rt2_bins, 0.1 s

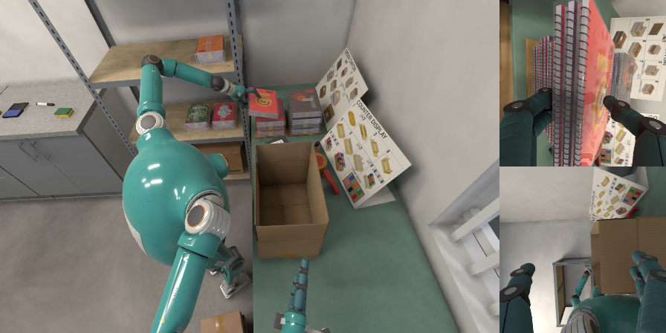R 113 -506 341, 80 60 0, 0 0 -100, 126, tips 0 -75 146, 12 74 146, -12 74 147. L 585 323 172, 70 -30 -65, 53 -39 75, 46, tips 0 37 145, 12 -28 146, -12 -26 146. Base. Camera -61 -611 1015, 32 54 -78, 80 -60 -9

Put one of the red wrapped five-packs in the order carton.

0 128 128 128 128 128 128 1 128 128 128 128 128 128 128 128 128 131 126 139 128 128 128 219 128 124 127 128 132 127 128 132 127 128 128 128
